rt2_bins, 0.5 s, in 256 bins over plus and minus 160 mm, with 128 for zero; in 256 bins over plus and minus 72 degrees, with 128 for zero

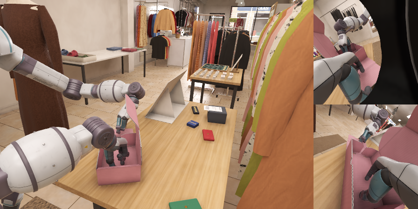R 739 -82 24, 9 -3 -100, 35 94 0, 24, tips 21 26 154, 22 87 155, 8 54 93. L 695 212 16, -18 -14 -97, 11 98 -16, 34, tips 26 -21 138, 24 -95 139, 8 -54 93. Base. Camera 885 -743 581, 0 92 -38, 100 1 4

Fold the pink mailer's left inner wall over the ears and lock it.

0 128 128 128 128 128 128 245 128 129 128 128 128 128 128 128 128 130 123 164 118 119 142 222 127 128 128 128 128 128 128 128 128 128 128 128
